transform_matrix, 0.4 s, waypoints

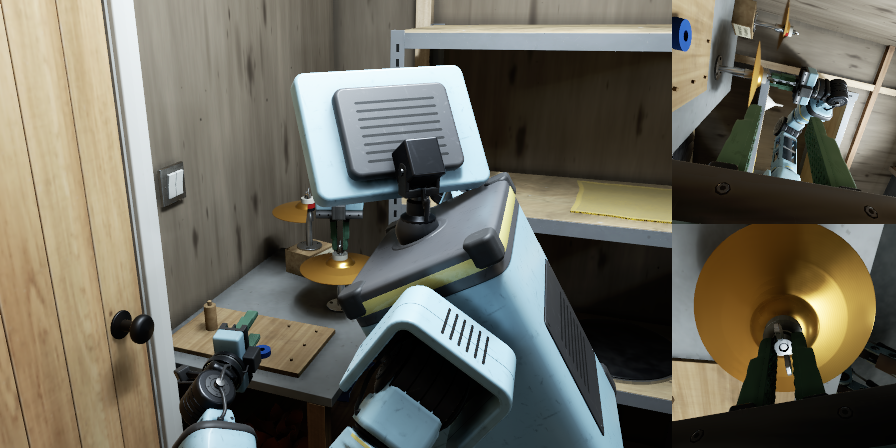R 389 -413 168, 1 -1 -100, -97 -23 0, 15. L 435 -4 148, 8 -99 8, 0 8 100, 40. Base. Camera -47 956 726, 29 -90 -33, -95 -30 -2
right matrix: 0.231 -0.973 0.007 0.389 -0.973 -0.231 -0.010 -0.413 0.011 -0.005 -1.000 0.168; gripper: 0.015
left matrix: 0.997 -0.002 0.081 0.435 0.081 0.079 -0.994 -0.004 -0.004 0.997 0.079 0.148; gripper: 0.040
base: 0.000 0.000 0.000

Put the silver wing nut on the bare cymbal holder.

right matrix: -0.337 -0.942 0.001 0.389 -0.941 0.337 -0.013 -0.413 0.012 -0.005 -1.000 0.163; gripper: 0.000
left matrix: 0.997 -0.002 0.081 0.435 0.081 0.078 -0.994 -0.004 -0.004 0.997 0.078 0.148
